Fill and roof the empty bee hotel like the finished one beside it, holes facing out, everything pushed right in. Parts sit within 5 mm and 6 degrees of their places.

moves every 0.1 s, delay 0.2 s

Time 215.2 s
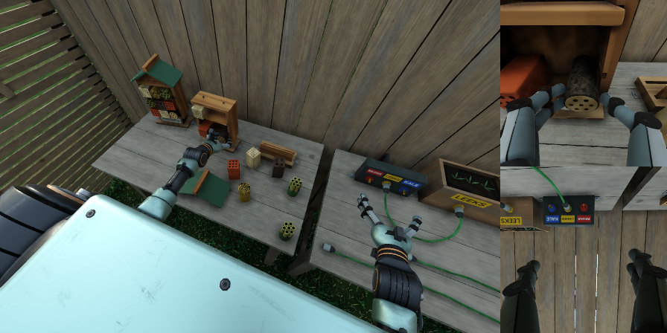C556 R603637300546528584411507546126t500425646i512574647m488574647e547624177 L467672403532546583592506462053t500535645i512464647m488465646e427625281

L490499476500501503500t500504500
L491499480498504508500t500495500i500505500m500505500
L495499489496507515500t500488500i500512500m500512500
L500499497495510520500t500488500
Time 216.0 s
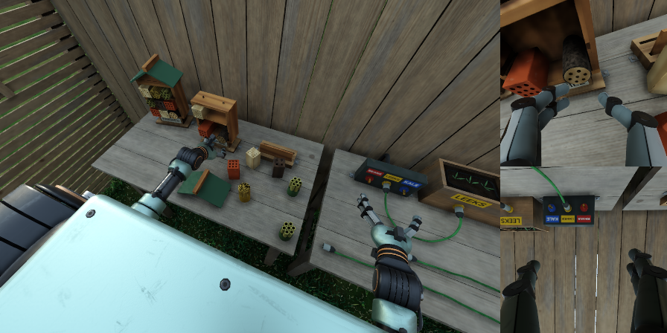C556 R603637300546528584411507546126t500425646i512574647m488574647e547624177 L462672392526562574577533445039t500529645i512472647m488473647e418624275

L494500487496511520500t500496499i500504499m500503499
L496500489497508514500t500488497i500510498m500509498
L498500493498503507500t500499500i500501500m500501500
Lt500492498i500507499m500506499
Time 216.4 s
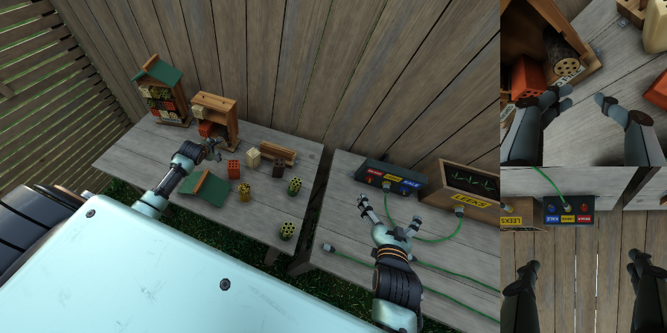C556 R603637300546528584411507546126t500425646i512574647m488574647e547624177 L460672387516574565551550430029t500523645i512477646m488477646e420624276

L500498499500500500500t500504502i500498501m500499501
Lt500496500i500503500m500503500
Lt500504502i500497501m500498501
R500494498e500495500 L500494499e500495501
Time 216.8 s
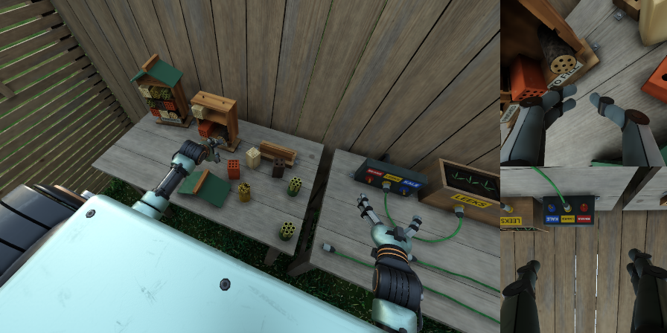C556 R603637300546528584411507546126t500425646i512574647m488574647e547624177 L460672386514575564548552429020t500518644i512482646m488481645e420625275

R500486498e500487500 L500486499m500498501e500487501
R500479499e500481500 L500478499e500481501
R500475499e500479500 L500475499e499478501
R500474499e501479500 L500475499e499478501
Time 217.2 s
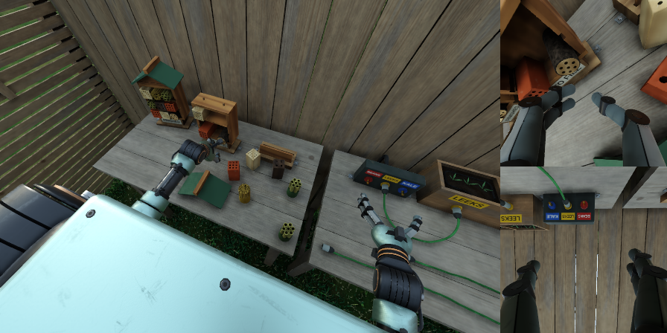C556 R603636300546528584411507546126t500425646i512574647m488574647e547625176 L460672386514575564548551429024t500521646i512480646m488480646e420626275

R500478499e500479500 L500478499e500479500
R500486499e499480500 L500485499e502481500
hold
hold
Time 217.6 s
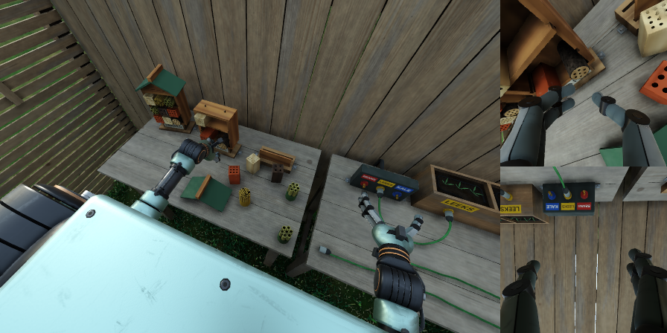C556 R603636300546528584411507546126t500425646i512574647m488574647e547625177 L460671386514575564548552429024t500521646i512480646m488479647e420625276

hold
hold
hold
B500500498
B500500490
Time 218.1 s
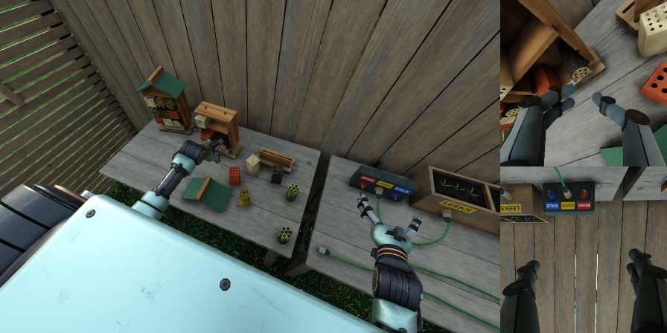C556 R603637300546528584411507546126t500425646i512574647m488574647e547624177 L460673386514575564548551429024t500521646i512480646m488479647e420625275

B500500477
B500500462
B500500448
B500500439
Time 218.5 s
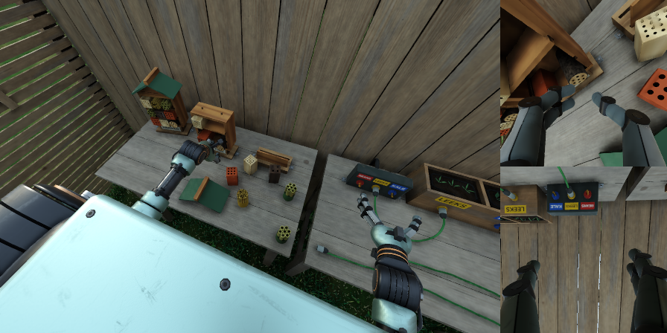C556 R603637300546528584411507546126t500425646i512574647m488574647e547624177 L460673386515575564548551429024t500521646i512480646m488479647e420625275

B500500432
B500500429
B500500427
B500500431
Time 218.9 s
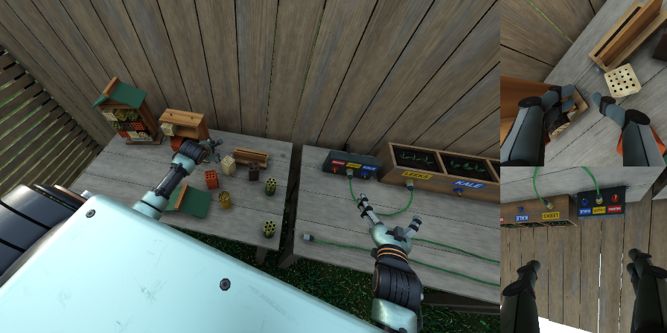C556 R603637300546528584411507546126t500425646i512574647m488574647e547624177 L460673386514575564548551429024t500521646i512480646m488479647e420625275

B500500436
B500500446
B500500456
B500500472
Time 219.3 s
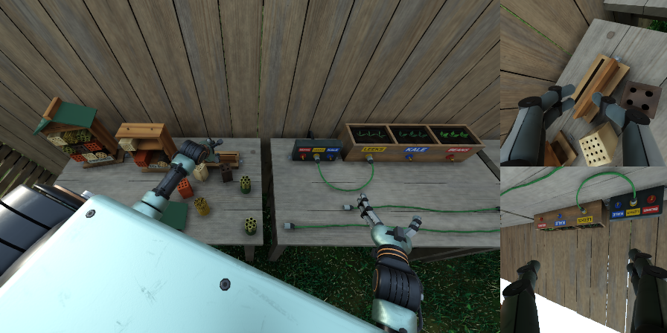C556 R603637300546528585411507546126t500425646i512574647m488574647e547624177 L460672386514575564548552429024t500521646i512480646m488479647e420625275

B500500487
hold
hold
hold
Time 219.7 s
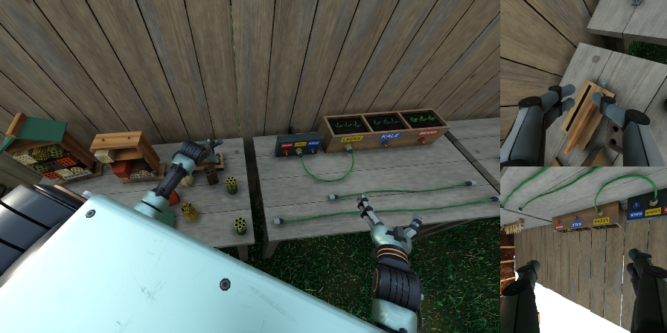C556 R603637300546528585411507546126t500425646i512574647m488574647e547624177 L460672386514575564548552429024t500521646i512480646m488479647e420625275

hold
hold
L495503502496501505500
L490508506492503510500
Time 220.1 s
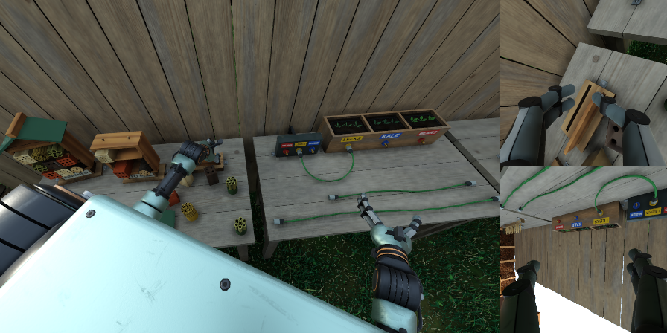C556 R603637300546528584411507546126t500425646i512574647m488574647e547624177 L460673386514575564548551429024t500521646i512480646m488479647e420625275

L485509510487505512500
L482507511482506513500
L480503509479508512500
L480501505477510510500
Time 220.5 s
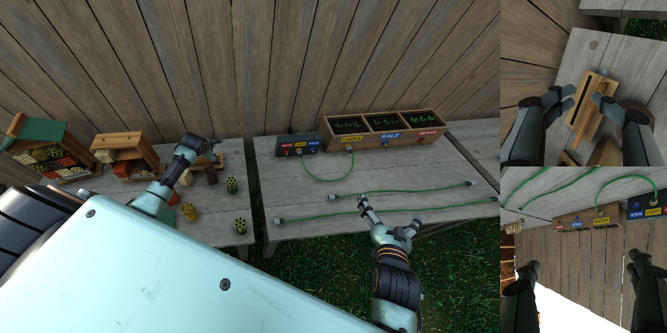C556 R603637300546528584411507546126t500425646i512574647m488574647e547624177 L455676389506585552537546419024t500521646i512480646m488479647e423624283

L479499500476511507500
L481497495477510504500
L485495493481508501500
L489495493486506500500
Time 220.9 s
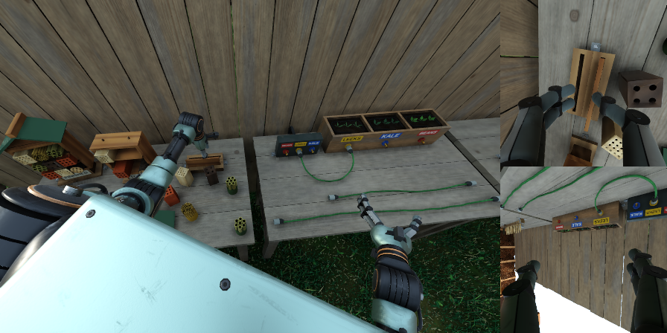C556 R603637300546528584411507546126t500425646i512574647m488574647e547624176 L446678390499598520519519404024t500521646i512480646m488479647e428617299

L493496495491504500500
L497497497495503500500
L499498498
hold
